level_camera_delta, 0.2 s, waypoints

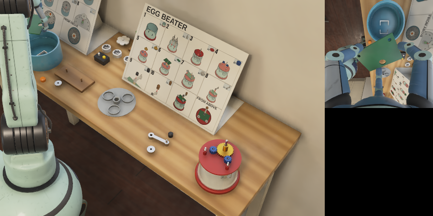R -446 949 1200, -1 100 1, 94 0 35, 84, tips 0 -49 147, 48 28 147, -39 23 147. Base. Camera 1170, 0 76 65, 100 0 0

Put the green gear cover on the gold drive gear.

R542488468499492499485t500508499i493496500m508492498 B500500500
